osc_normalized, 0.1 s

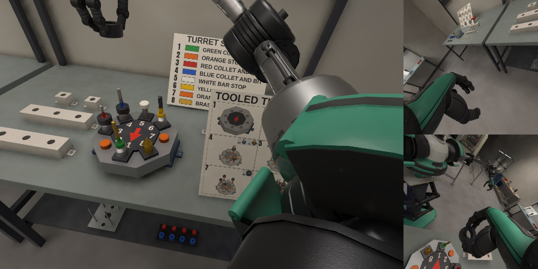R 482 -284 411, -2 9 -100, -20 98 9, 34, tips 15 21 124, 24 69 125, 6 70 125, -10 43 56, -22 41 51. L 455 406 292, -1 1 -100, -100 -1 1, 43, tips 15 -17 125, 24 -76 125, 6 -76 125, -10 -41 66, -22 -39 59. Base. Head -51 38. Camera 97 -67 511, 43 -61 -66, -78 -63 8

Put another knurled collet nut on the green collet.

[0.017, 0.064, -0.062, -0.020, -0.004, 0.111, 0.60, 0.000, 0.000, 0.000, 0.000, 0.000, 0.000, 0.000, 0.000, 0.000, 0.000, 0.000, 0.000, 0.000, 0.000, 0.000, 0.000, 0.000, 0.000, 0.000, 0.000, 0.000, 0.10, 0.000, 0.000, 0.000, 0.000, 0.000, 0.000, 0.000, 0.000, 0.000, 0.000, 0.000, 0.000, 0.000, 0.000, 0.000, 0.000, 0.000, 0.000, 0.000, 0.000]
